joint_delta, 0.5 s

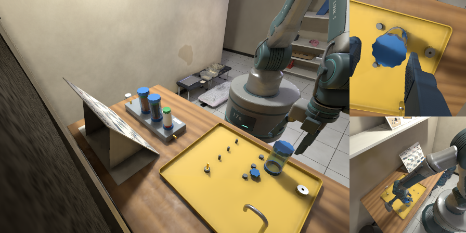R joints -41 17 119 0 43 41, 368 293 150, 0 0 -100, 0 100 0, 67. Torso joints 142. Base. Camera 857 328 569, -47 -61 -64, -77 63 -4

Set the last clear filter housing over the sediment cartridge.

R502523517500460499500
